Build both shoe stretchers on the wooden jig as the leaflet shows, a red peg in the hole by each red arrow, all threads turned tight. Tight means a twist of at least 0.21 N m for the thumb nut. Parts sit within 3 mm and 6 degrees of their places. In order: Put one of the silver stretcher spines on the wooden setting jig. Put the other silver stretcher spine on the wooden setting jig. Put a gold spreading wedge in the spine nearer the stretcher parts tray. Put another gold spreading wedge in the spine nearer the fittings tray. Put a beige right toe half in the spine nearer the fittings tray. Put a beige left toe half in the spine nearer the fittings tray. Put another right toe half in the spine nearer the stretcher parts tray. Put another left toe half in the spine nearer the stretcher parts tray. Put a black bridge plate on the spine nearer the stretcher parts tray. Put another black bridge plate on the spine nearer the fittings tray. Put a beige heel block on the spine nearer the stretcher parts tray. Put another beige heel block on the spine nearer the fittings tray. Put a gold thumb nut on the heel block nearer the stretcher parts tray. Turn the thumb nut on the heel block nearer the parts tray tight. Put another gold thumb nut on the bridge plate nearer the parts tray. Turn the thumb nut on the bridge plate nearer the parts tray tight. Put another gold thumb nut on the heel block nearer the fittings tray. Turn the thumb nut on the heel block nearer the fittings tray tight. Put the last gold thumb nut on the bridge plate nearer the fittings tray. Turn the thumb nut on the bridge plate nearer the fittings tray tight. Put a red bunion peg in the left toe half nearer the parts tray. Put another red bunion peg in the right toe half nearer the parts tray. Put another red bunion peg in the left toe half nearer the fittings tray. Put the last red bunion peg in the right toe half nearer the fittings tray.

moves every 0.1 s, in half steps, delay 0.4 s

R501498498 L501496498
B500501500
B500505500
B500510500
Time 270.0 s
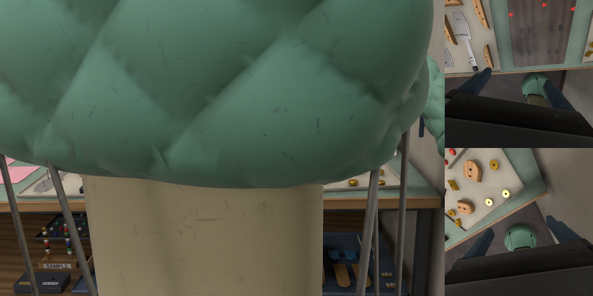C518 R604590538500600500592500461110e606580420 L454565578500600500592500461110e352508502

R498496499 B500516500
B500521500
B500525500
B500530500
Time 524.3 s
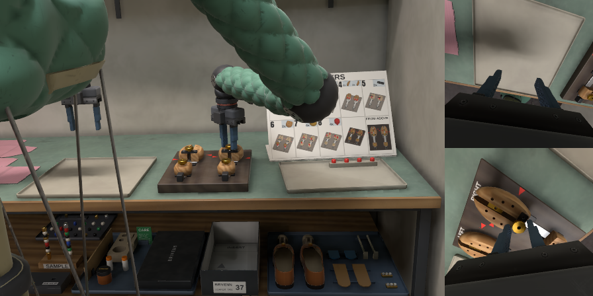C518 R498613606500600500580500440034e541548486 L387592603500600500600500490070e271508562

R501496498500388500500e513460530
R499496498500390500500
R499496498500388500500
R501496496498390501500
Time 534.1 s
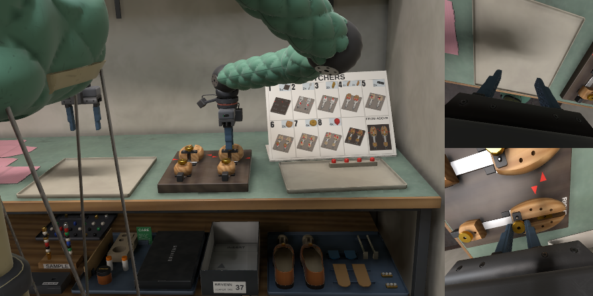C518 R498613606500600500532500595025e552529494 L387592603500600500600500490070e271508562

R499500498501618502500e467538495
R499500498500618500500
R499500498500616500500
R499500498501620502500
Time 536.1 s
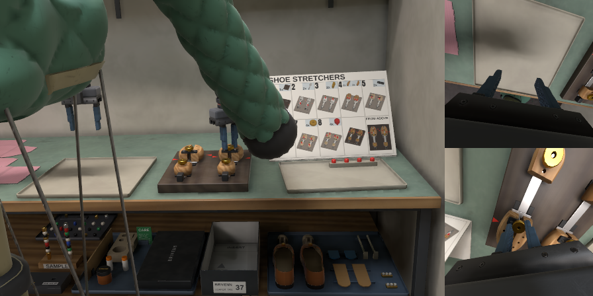C518 R498613606500600500413500451025e517567480 L387592603500600500600500490070e271508563

R499500498500498500509
hold
hold
R501494498500494500500
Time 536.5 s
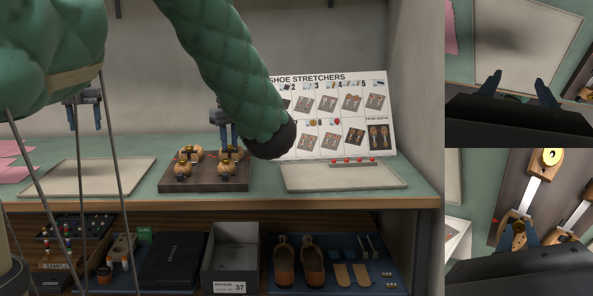C518 R498613606500600500412500452025e517567480 L387592603500600500600500490070e271508563

R501494498502454499500e525476516
R501496498502410499500
R503496497500386500500e555454524
R501496498498382501500
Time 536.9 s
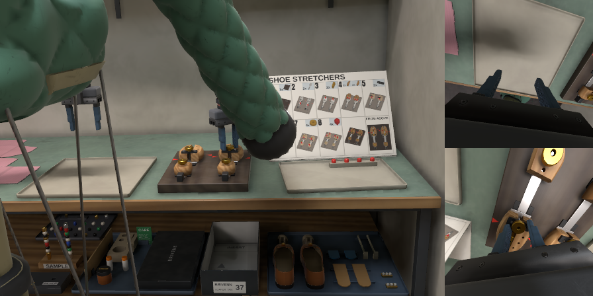C518 R498613606500600500413500450034e517567481 L387592603500600500600500491070e271508563

R501496498501382502500
R501498498501380502500e543454527
R503496497500382500500
R501494498500380500500
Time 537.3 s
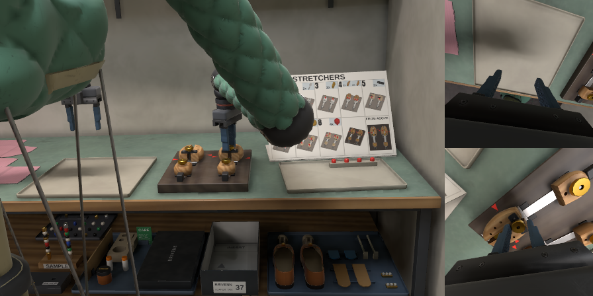C518 R498613606501600500473500404034e529559483 L387592603500600500600500490070e271508563

R501496496498380501500e529454529
R501496498498382501500
R502496499501382502500
R499496498501384502500e519460528
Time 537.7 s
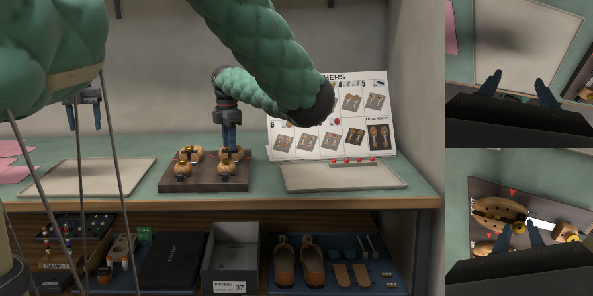C518 R498613606501600501558500419034e539550485 L387592603500600500600500490070e271508562

R501496498500382500500
R501496498500386500500
R499496496500388500500
R501494498500390500500e508464529
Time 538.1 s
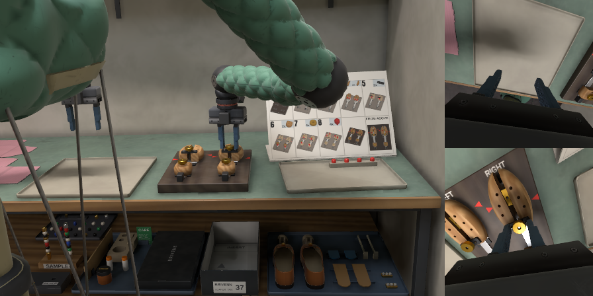C518 R498613606500600500600500494034e546540489 L387592603500600500600500490070e271508562

R501496498500388500500
R501496498500388500500
R501498498500388500500
R501496498500386500500e500468527
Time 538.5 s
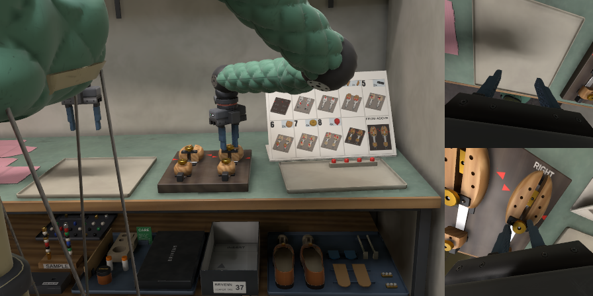C518 R498613606500600500570500572034e551532493 L387592603500600500600500490070e271508562

R501496498500388500500
R501496498500390500500
R499498496500388500500
R499496498500386500500e496472528
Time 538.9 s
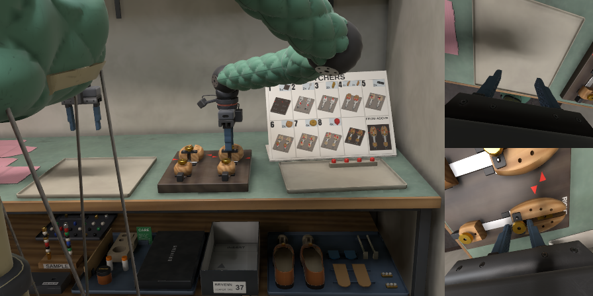C518 R498613606500600500491500600034e554525496 L387592603500600500600500490070e271508562

R501496498500400500500
R501494498500430500500
R501496496500458500466
hold
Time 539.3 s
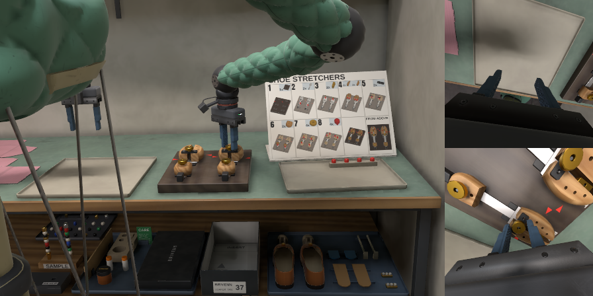C518 R498613606500600500420500559034e556518499 L387592603500600500600500490070e271508562

R501496498500496500500
hold
R499498498500518500500
R499498498500562500500
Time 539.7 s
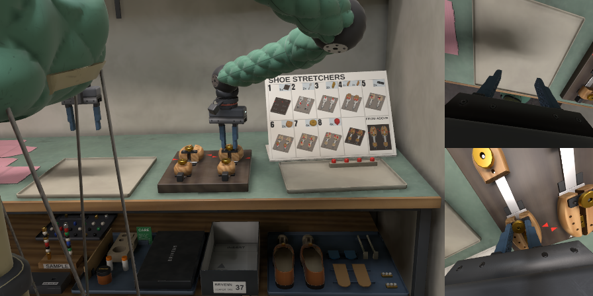C518 R498613606500600500404500527025e557516500 L387592603500600500600500490070e271508562

R499498498501598502500e483526499
R501498498501614502500
R501498498500614500500
R499498498500614500500
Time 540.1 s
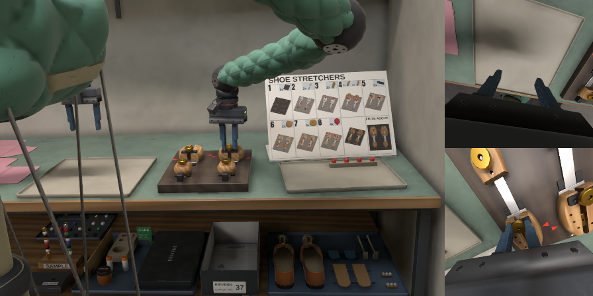C518 R498613606500600500411500546025e556518500 L387592603500600500600500490070e271508562

R499498498500614500500
R499498498500612500500e477532498
R499498498501614502500
R501498498502612499500
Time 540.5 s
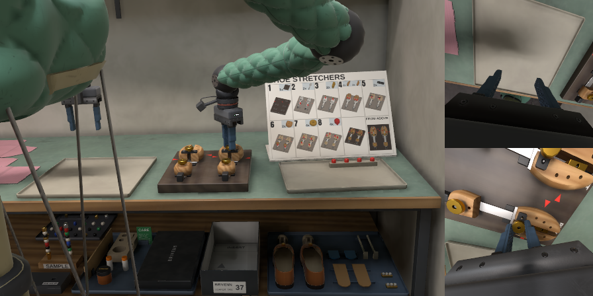C518 R498613606500600500476500597025e554524497 L387592603500600500600500490070e271508562

R501498498500614500500
R501500498501612502500e472534496
R499500498502612499500
R499498498500612500500
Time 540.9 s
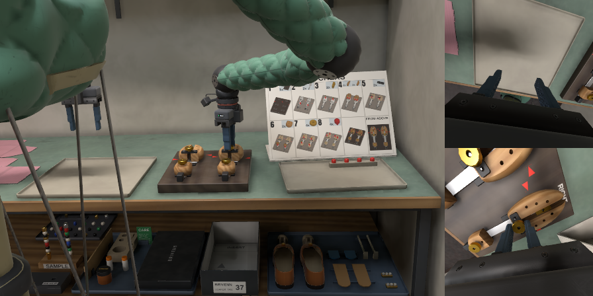C518 R498613606500600500558500582025e552531493 L387592603500600500600500490070e271508562

R499500498501612502500
R499500498502612499500e467538495
R499500496502614499500
R499500498501614502500
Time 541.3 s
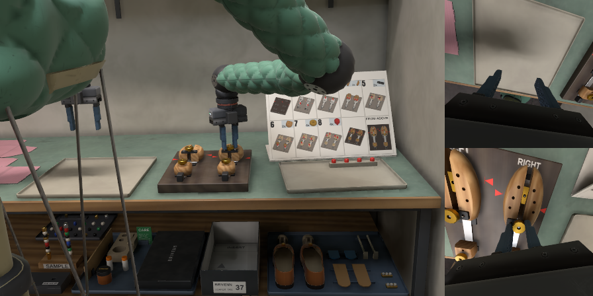C518 R498613606500600500599500510025e547539490 L387592603500600500600500490070e271508562

R499500498501612502500e458538498
R499500498500616500500
R499500498500600500500
R499500498500570500500
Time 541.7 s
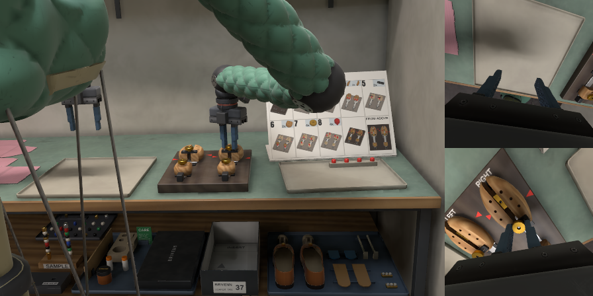C518 R498613606500600500574500433025e541547487 L387592603500600500600500490070e271508562

R499500498502542501500
R499500498502520501500
hold
R499500498500504500500
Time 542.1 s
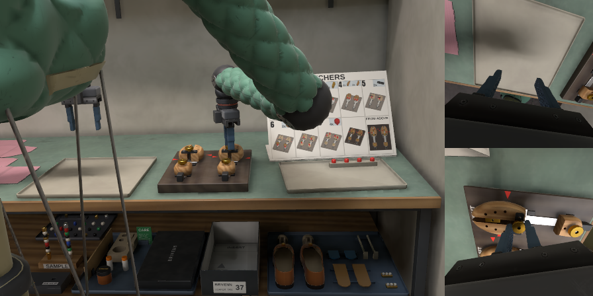C518 R498613606500600500513499401025e534555484 L387592603500600500600500490070e271508562

hold
hold
R499500498500528500500e484502511
R499500498500552500500
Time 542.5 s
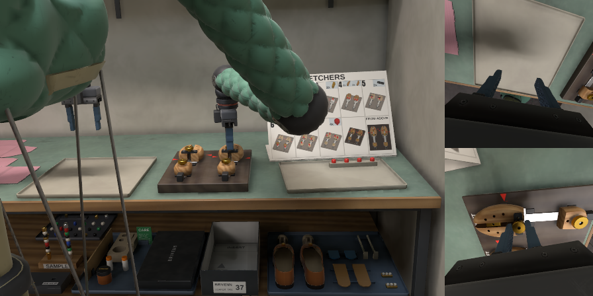C518 R498613606500600500504500400025e534556483 L387592603500600500600500490070e271508563

R499498498501548502500
R499498498501532502500
R499498498500516500500
hold
hold
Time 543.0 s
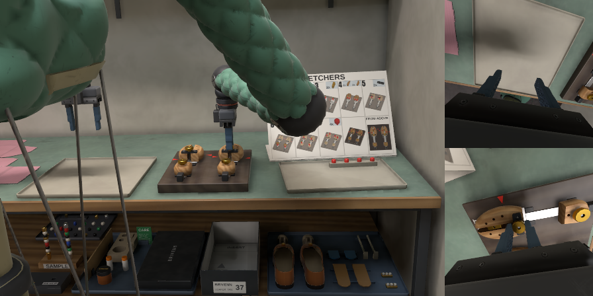C518 R498613606500600500482500402026e531558483 L387592603500600500600500490070e271508563

R501498498500502500510
R501498498500502500508
hold
hold
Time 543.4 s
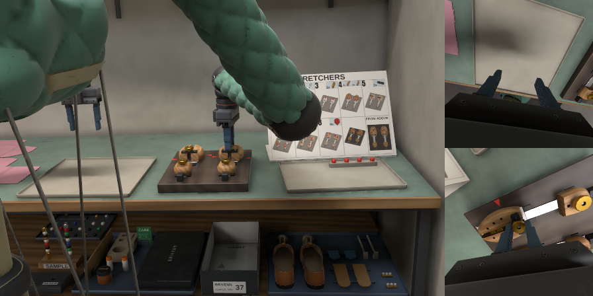C518 R498613606500600500474500404026e530558483 L387592603500600500600500490070e271508563

R499494498
R501474498
R509454495502504499500
R546454493502512499500
R585466490501518502500e532480497
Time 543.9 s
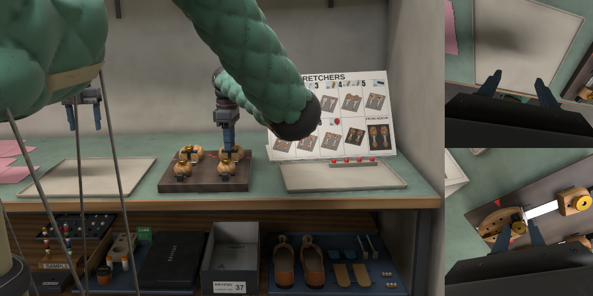C518 R498613606500600500473500404036e530558483 L387592603500600500600500490070e271508563

R609482489499522502500
R614492490500522500500
R609498489500522500497
R609498489500524500496e526482497
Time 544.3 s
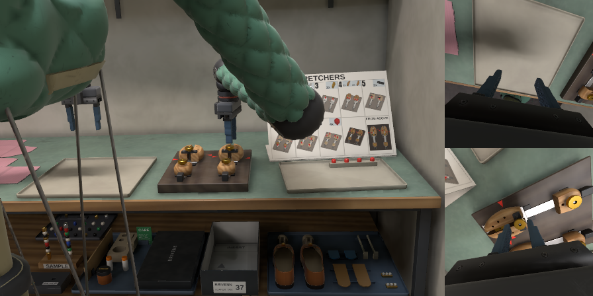C518 R505606605500600500467501406034e535556480 L387592603500600500600500490070e271508563

R611498488500524500500e527478498
R611496488501522498500e523478502
R611498488502524499500e520480505
R613504488500524500500e517480510
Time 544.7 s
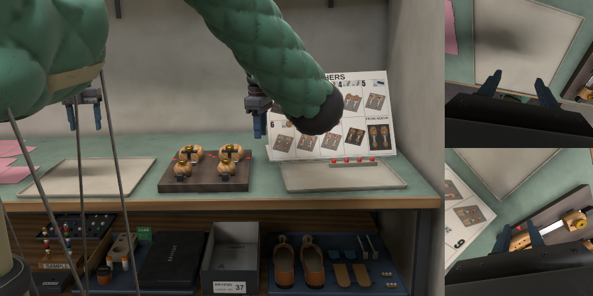C518 R529605603499600500452500412030e542553476 L388592603500600500600500490070e271508562

R611510488500522500500e515478514
R603518489500522500500
R597538490499522498500
R581556491501518498500
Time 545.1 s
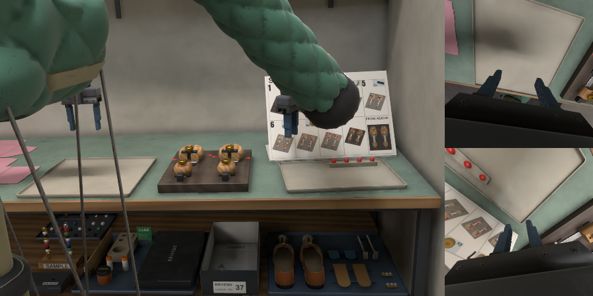C518 R553605601500600500437500423030e549549474 L387592603500600500600500490070e271508562

R548556492502512499500
R519544494502508499500
R503526497
hold
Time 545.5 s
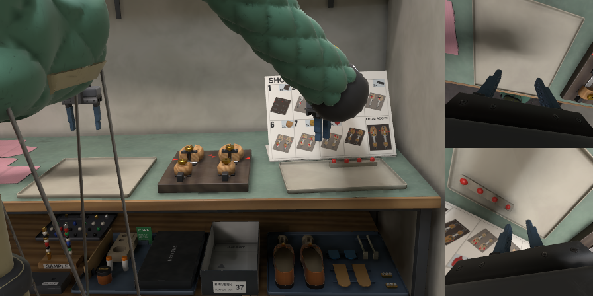C518 R575612600500600500425499434030e550547475 L387592603500600500600500490070e271508562

hold
R501516498
R501532498
R499532498
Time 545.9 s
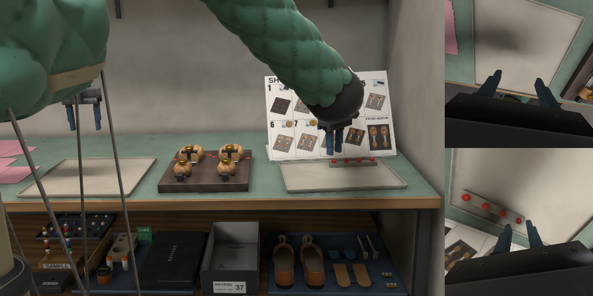C518 R579620599500600500422500438030e549548476 L387592603500600500600500490070e271508562

R499522498
R499510498
R499500498500500500500
hold
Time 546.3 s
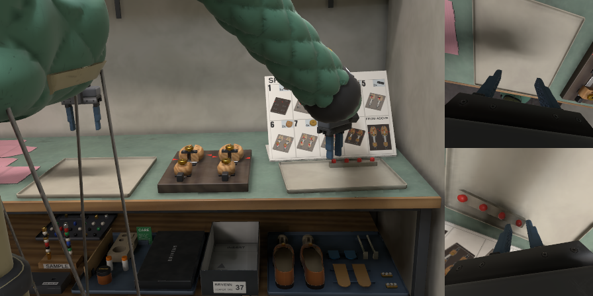C518 R579625599500600500422500438030e547549478 L387592603500600500600500490070e271508562

R501498496500500500470
R501498496
hold
hold
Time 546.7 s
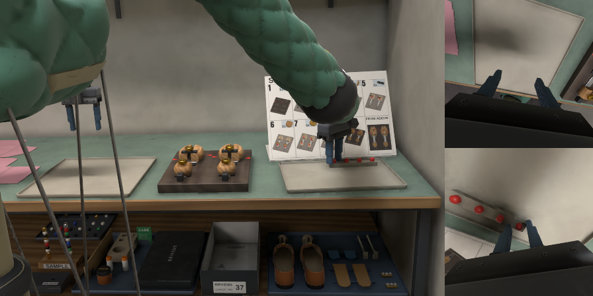C518 R579627600500600500422500438030e546549478 L387592603500600500600500490070e271508562

R501490498
R501478498e501486518
R499458498e508484514
R495432497e511484509
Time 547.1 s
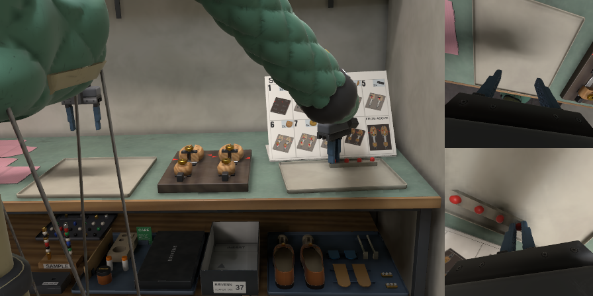C518 R579627599500600500422500438012e546549478 L387592603500600500600500490070e271508562

R477420500e509488508
R447420505e499494511
R419434509e486502517
R405456511e475508522
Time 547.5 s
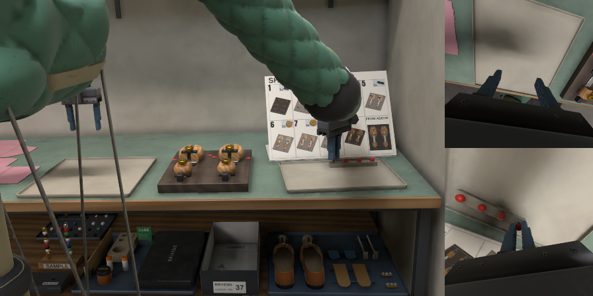C518 R579621600500600500422500438012e549547476 L387592603500600500600500490070e271508562

R394474514
R390486515
R394492514
R391496513e455516532
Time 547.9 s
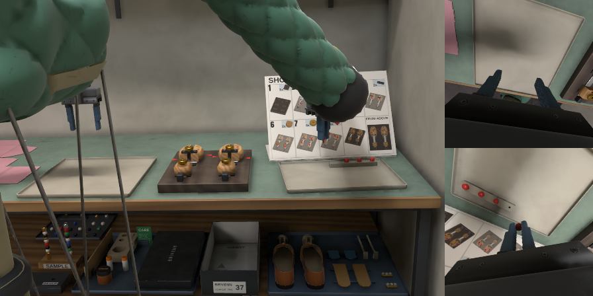C518 R566605601500600500422501438012e549548475 L387592603500600500600500491070e271508562

R389498513e456514534
R389498513
R391498513
R389496513
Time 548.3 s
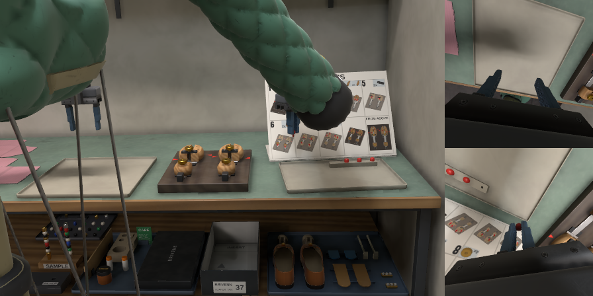C518 R542603605500600500422500438012e541553478 L387592603500600500600500490070e271508562

R389496513e445510541
R395498512e447506540
R393498512e441506542
R389496513e438506543
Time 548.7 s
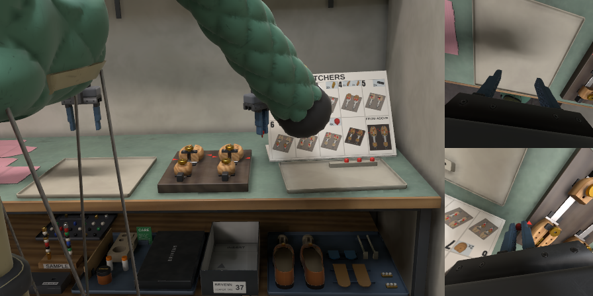C518 R518603609500600500422500438012e530558483 L387592603500600500600500490070e271508562

R389496513e434506544
R391498513e431504543
R391504513e431500543
R394512514e431500541
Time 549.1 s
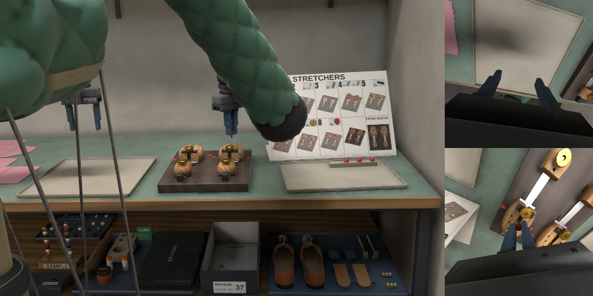C518 R494603612500600500422500438012e519561489 L387592603500600500600500490070e271508562

R415522510
R451530504
R479524500
R495512497
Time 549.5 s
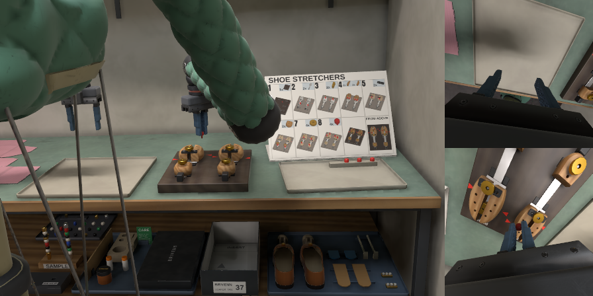C518 R470604616500600500422500438012e505562496 L387592603500600500600500490070e271508563

hold
hold
hold
R501504498
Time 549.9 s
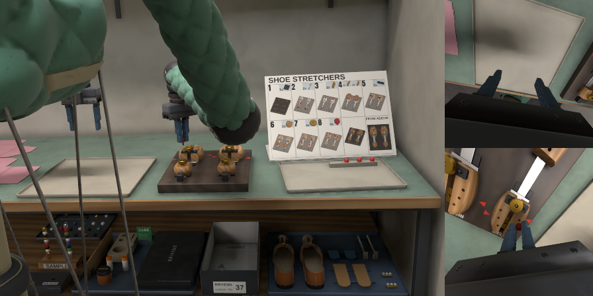C518 R460610617500600500422500438012e500564497 L387592603500600500600500490070e271508563

R501510498
R501510498
R501506498
R501504496
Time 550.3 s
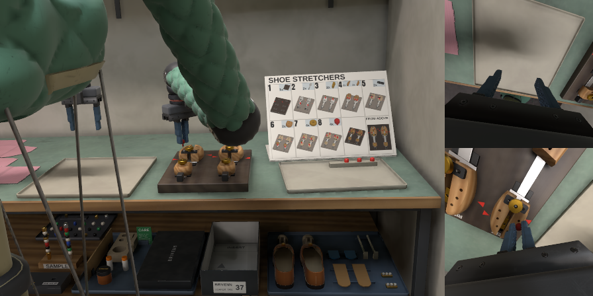C518 R460610617500600500422500438012e500564496 L387592603500600500600500490070e271508563

R501504496
R501506498
R501508498
R501508498
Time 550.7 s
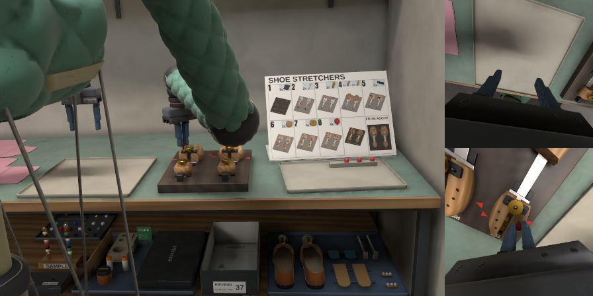C518 R460613617500600500422500438012e500564496 L387592603500600500600500491070e271508563

R501508498
hold
hold
R499498498500500500510
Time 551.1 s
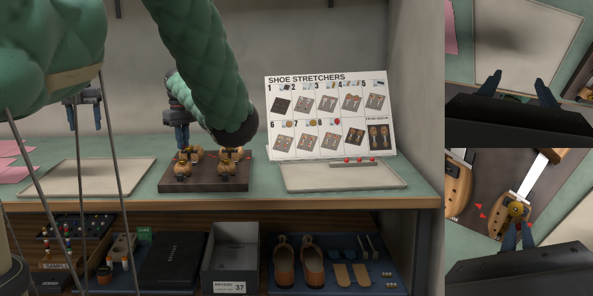C518 R461615617500600500422500438012e499565496 L387592603500600500600500490070e271508563

R499498498500500500509
hold
R501498498
R501494498
R501476498e501486516
